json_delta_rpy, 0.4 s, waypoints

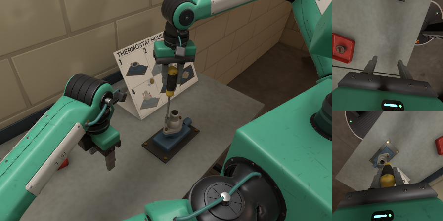R 466 61 309, 1 1 -100, 35 94 1, 32. L 377 338 221, 1 0 -100, -97 -25 -1, 60. Base. Camera -11 444 738, 58 -46 -67, -57 -82 6

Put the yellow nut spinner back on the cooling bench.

{"right": {"position": {"x": 10.5, "y": -12.1, "z": 43.3}, "rotation": {"roll": 8.2, "pitch": -6.3, "yaw": 31.6}, "grip": 0.00}, "left": {"position": {"x": 35.1, "y": -66.4, "z": 20.9}, "rotation": {"roll": -10.0, "pitch": -1.3, "yaw": -2.8}}}
